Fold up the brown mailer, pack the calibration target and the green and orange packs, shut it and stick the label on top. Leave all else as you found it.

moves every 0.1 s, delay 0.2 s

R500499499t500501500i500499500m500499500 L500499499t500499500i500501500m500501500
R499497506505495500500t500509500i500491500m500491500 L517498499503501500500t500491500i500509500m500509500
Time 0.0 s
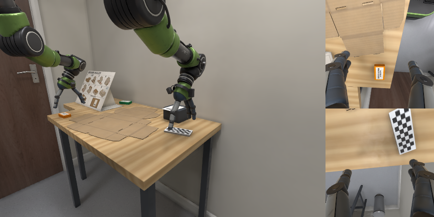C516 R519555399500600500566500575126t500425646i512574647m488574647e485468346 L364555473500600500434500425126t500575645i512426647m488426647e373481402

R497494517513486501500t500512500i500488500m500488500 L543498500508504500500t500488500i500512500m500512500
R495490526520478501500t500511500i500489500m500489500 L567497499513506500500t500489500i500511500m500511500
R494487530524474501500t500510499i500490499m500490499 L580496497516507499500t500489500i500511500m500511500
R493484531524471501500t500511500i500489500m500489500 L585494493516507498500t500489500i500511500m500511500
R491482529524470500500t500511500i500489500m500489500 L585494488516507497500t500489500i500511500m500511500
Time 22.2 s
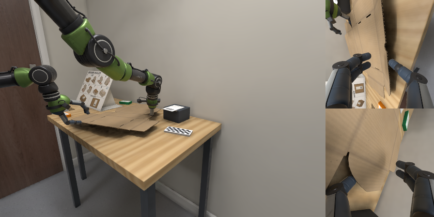C516 R480569491482559579487419557073t500455646i512544646m488544646e443490391 L405560433551570550449572452040t500529645i512472646m488472646e305513383

L524497565495532507500
Rt500499500 L524506561497531504500
L524517555499530499500
L524527549501528496500
L522534544502526494500
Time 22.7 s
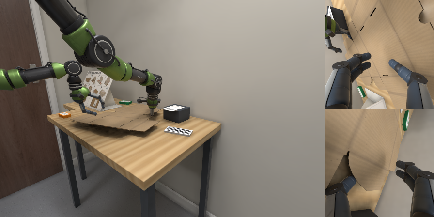C516 R480569492483559579487419557072t500455646i512544646m488544646e442490390 L415561458561576521428564475040t500529645i512472646m488472646e325510398

L516535533502520494500
L507534519
L499531507
L494528501
L493524499
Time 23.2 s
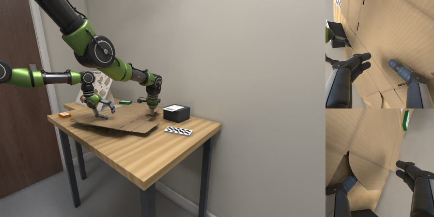C516 R480569492483559579487419557072t500455646i512544646m488544646e442490390 L421573470569572505428569494035t500525644i512472646m488472646e333506409

Lt500511503
Lt500518506
Rt500501500 L500512499t500524507
Lt500528508
Rt500501500 Lt500533508
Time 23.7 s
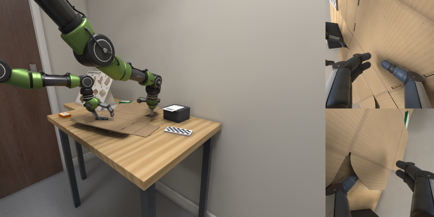C516 R480569491482559579487419557074t500454645i512544646m488544646e443490391 L419576470569572505428569495022t500512639i512472646m488472646e333505409

Lt500536508
Lt500540508
R500498501502499500500t500502500 Lt500542507
R500493501508493499500 L500515499t500543506
R499486501515487499500 L500517499t500544505
R499479498520483499500 Lt500545504
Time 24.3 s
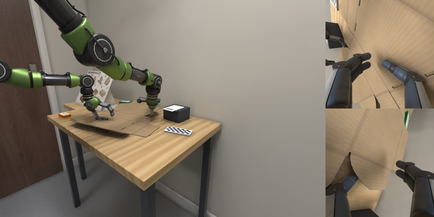C516 R479568491482558580487418556074t500453645i512544646m488544646e443490390 L419576470569572505428569495025t500515641i512472646m488472646e333505409

R498474495523480501500t500503500 L499518498t500546503
R499467489523479502500t500504500
R498463485523478503500
R497460481522477504500t500505500 Lt500545504
R496458478520476506500t500506500
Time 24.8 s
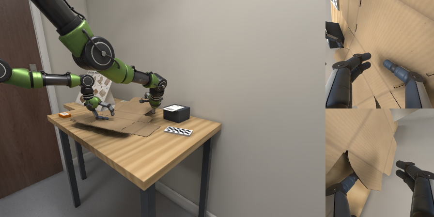C516 R478559489461535585478407528075t500452645i512544646m488544646e445494383 L420575470569572506428570495027t500517641i512472646m488472646e334505410

R493459473514476509500
R490461469507477512500t500506500
R485464463499478515500t500506500
R480470458493479516500
R474478453487482515500
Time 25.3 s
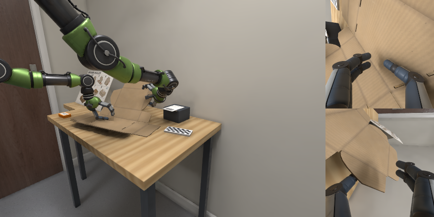C516 R476542478434512574484401502073t500454645i512544646m488544646e451492380 L420575470569572506428569495027t500517641i512472646m488472646e334505410

R472490454485486511500
R480509467488491502500
R492523482492495492500
R506529488492498483500t500500501
R515529487488500479500t500497500
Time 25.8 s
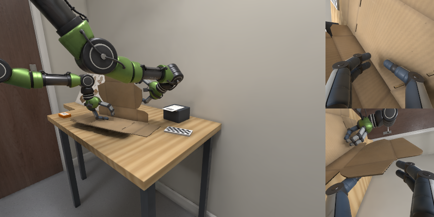C516 R467536462420511559496401514069t500458645i512544646m488544646e449496376 L420575470569572506428569495027t500517641i512472646m488472646e334505410

R516527485482504481500
R512527487478507487500t500495500
R505532492478509494500
R500535499483509497500
R499535506493505497500
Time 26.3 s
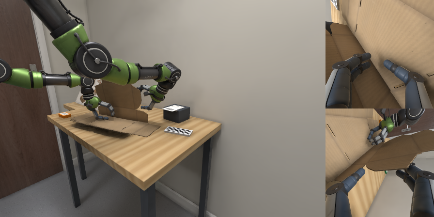C516 R471547456426539555475408531071t500457645i512545646m488544646e445498373 L420575470569572506428570495027t500517641i512472646m488472646e334505410

R500530511503500494500
R503521513514495491500i500498501
R505512515523491488500
R503506518528489486500
R500504522530489485500i500497500
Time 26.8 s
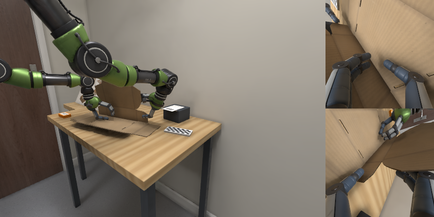C516 R472560458432547556470412536073t500455646i512546647m488544646e445498375 L420575470569572506428570495027t500517641i512472646m488472646e334505410

R494504526528489485500
R489504529525491486500
R484503529519493489500
R482502526514495492500
R485502519
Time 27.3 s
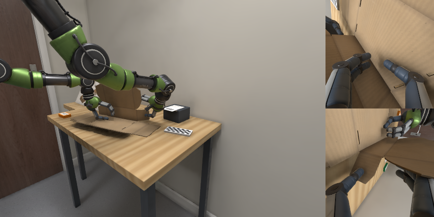C516 R471561465430538561453412501072t500455646i512543647m488544646e443499374 L420575470569572506428569495027t500517641i512472646m488472646e334505410

R493501510503500498500
R506500501493504503500i500501500
R516499495484509507500
R522498491477513510500
R522498489474515510500i500502500
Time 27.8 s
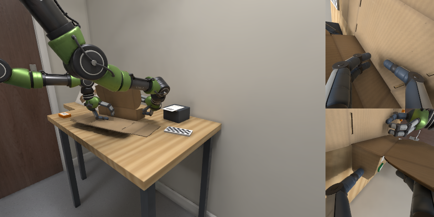C516 R467561471430535562448415490072t500454646i512543647m488544646e442499375 L420575470569572506428570495027t500517641i512472646m488472646e334505410

R519498487473516510500
R517499485473516509500
R519499483476515508500
R523498479481513506500
R531497475487510504500
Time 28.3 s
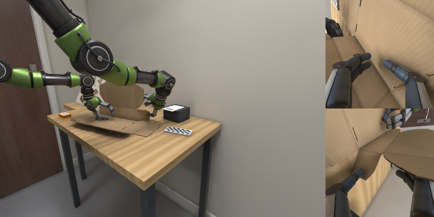C516 R476560466438549561463413532073t500454646i512544647m488544646e446496378 L420575470569572506428570495027t500517641i512472646m488472646e334505410

R535496473492507502500
R528497480496504501500
hold
hold
hold
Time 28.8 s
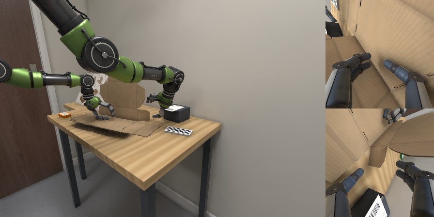C516 R487559456443555561472417549073t500454646i512544647m488544646e451494376 L420575470569572506428569495027t500517641i512472646m488472646e334505410

hold
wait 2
R500502503
R501503504
R501503505
hold
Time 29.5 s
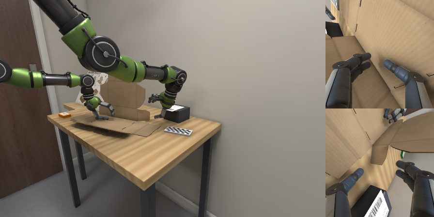C516 R488559456443556561472418549073t500454646i512544647m488544646e452494377 L420575470569572506428570495027t500517641i512472646m488472646e334505410

hold
R500501502
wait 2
R489497489500502498500 L498519498500503501500
R478493476500505495500 L498519497500505503500
R467490464500507493500 L498519497500507504500
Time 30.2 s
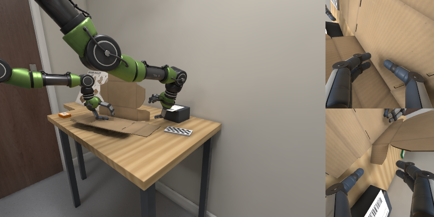C516 R488559456443556561472418549073t500454646i512544647m488544646e451494376 L420575470569572506428569495027t500517641i512472646m488472646e334505410

R458487457499510492500 L498519497500509505500
R452486454498514491500 L499519497500511505500
R447489457495519492500 L499518497500512506500
R446493463493524494500 L499518497500512506500
R446498471490529496500 L499518497500513506500
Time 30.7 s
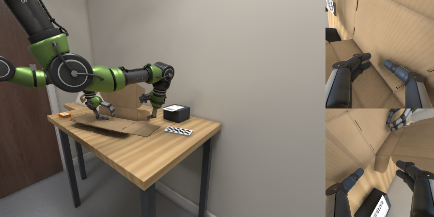C516 R477556443455561565470421553073t500454646i512544647m488544646e432507360 L420575470566575500425566502027t500517641i512472646m488472646e336504412

R446502478489533497500 L499518497500513506500
R445504481489534497500 L499518497500513507500
R444505483491534498500 L499518497501512507500
R439506483497532498500 L498517497501509505500
R434506484503530498500
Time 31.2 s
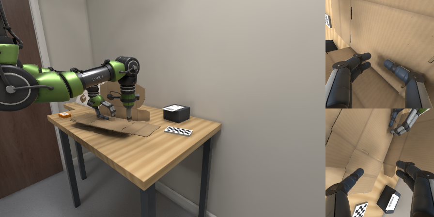C516 R455555430490573568491431572073t500454646i512544647m488544646e406513335 L421575470558581489421559517028t500517641i512472646m488472646e342500417

R429507484509527498500
R428509485513524498500
R440523493512517499500
R458538504
R483533520503503501500
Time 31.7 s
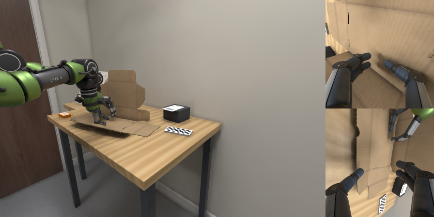C516 R429557423520568571516426566073t500454646i512545647m488544646e404508310 L421575470555583486420556522028t500518642i512472646m488472646e344499417

R502515532500500501500
R513495540498498501500
R518483542497497501500
R520480543497496501500
R521482545498496501500
